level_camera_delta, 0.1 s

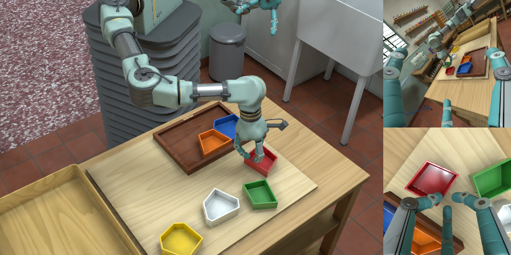R 186 957 880, 14 99 -8, -64 3 -77, 21, tips 0 -18 147, 16 9 147, -16 10 147. L 240 743 1346, -37 7 -93, -92 11 37, 142, tips 0 82 147, 71 -41 147, -71 -41 147. Base. Camera 1038, 0 69 72, 100 0 0

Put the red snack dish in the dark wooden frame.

R505501497500508499501t500500500i500500500m500500500 L500500500 B500500500
